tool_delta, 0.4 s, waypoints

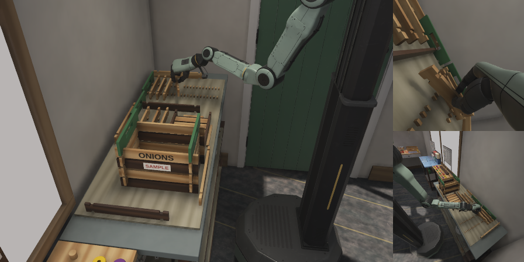R -112 842 1644, -25 87 43, -97 -25 -6, 0, tips 20 43 148, 23 66 150, 8 52 79, -13 45 71. Base. Camera 948, 0 58 81, 100 1 0

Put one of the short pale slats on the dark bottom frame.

R563480457479512456500t502516495i502485494m500500500r500501500 B500500500
